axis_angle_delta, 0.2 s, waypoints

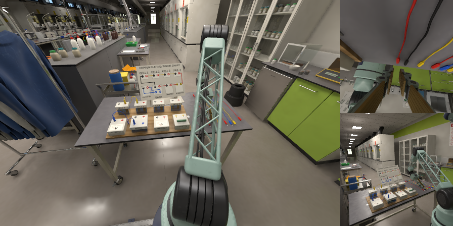R 181 -581 62, -60 64 -48, -73 -68 0, 20. Base. Camera 31 141 645, 46 -62 -63, -80 -60 0

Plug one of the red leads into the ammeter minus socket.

position: -0.1 0.1 -1.7; rotation: -0.81 -0.58 -0.01 0.8
base: 0.0 0.0 0.0
